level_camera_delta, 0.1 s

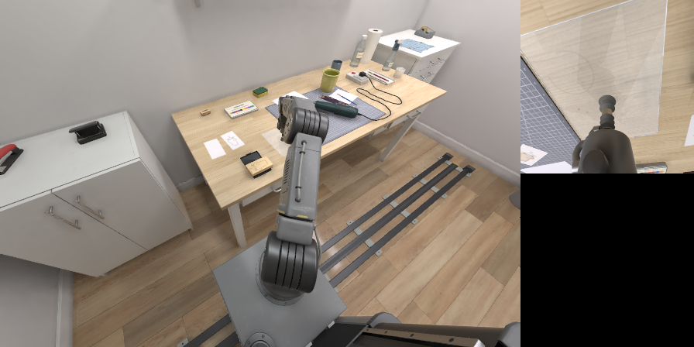R 118 641 726, 0 100 0, -85 0 -52, 0. Base. Camera 1440, 0 79 62, 100 0 0

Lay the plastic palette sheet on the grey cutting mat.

R500500500 B500492500
